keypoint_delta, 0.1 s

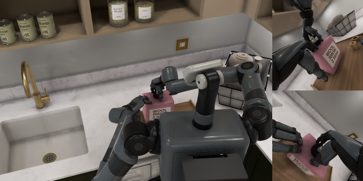R 86 1008 1201, 1 100 -2, -36 2 93, 65, tips 17 6 124, 27 87 125, 6 88 124, -13 40 66. L 8 1049 1116, 30 85 43, -49 53 -70, 96, tips 17 13 122, 29 -103 124, 6 -107 125, -18 -107 121. Camera 2108, -2 63 78, 100 3 0

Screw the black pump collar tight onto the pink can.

R502500502525501522471500476t500500500i500500500m500499500r500500501 L501506502500496501493512490t500500500i499512503m500502500r500500500
